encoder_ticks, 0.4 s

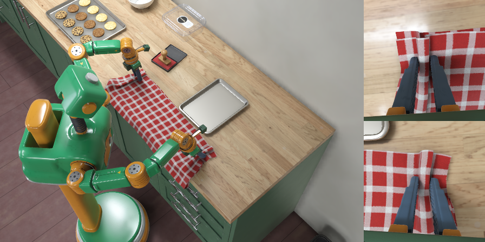R joints 105 2 -99 58 -81 66 21, 496 48 928, 34 26 -90, 59 -81 -1, 18. L joints 59 132 -57 117 -73 82 34, 179 435 925, 9 9 -99, 68 -73 -1, 19. Torso joints 713. Camera 519 -808 2439, -6 55 -83, 100 8 -2
3240,2069,925,2703,1123,2805,2284,18,2719,3553,1396,3375,1222,2984,2429,19,713

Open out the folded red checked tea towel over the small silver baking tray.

3242,2058,922,2712,1119,2804,2304,10,2710,3542,1408,3387,1221,2983,2453,10,713
